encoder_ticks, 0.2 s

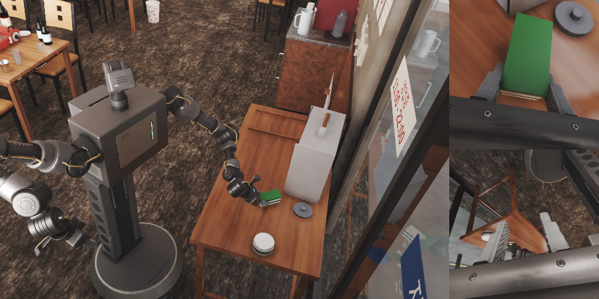R joints 9 134 -21 132 -31 45 -128, 301 -410 390, 0 44 -90, -100 1 1, 46. L joints 35 39 -68 95 15 -96 -84, 562 389 45, 43 62 -65, 82 -57 0, 54. Torso joints 772. Base. Camera 1003 -757 1411, -39 64 -66, 82 57 7
2155,3567,1804,3547,1695,2558,590,46,2451,2490,1272,3132,2215,959,1092,54,772,0,0,2048

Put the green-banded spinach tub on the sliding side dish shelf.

2156,3568,1803,3547,1695,2557,590,46,2405,2594,1267,3212,2212,1024,1098,44,772,0,0,2048
